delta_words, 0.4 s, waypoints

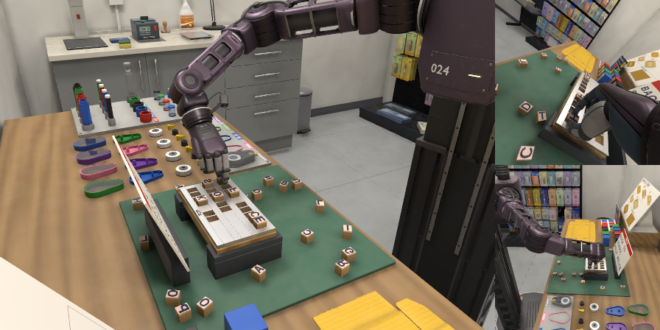R -55 403 724, 14 99 0, 41 -6 -91, 9, tips 13 25 104, 14 56 105, 5 37 52, -9 36 47, -18 35 43. Base. Camera 491, 0 46 89, 100 0 0

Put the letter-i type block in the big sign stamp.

R right 27 up 20 near 11 open 1t500498501i499501500m500498507r500498506l501498505 B500500500
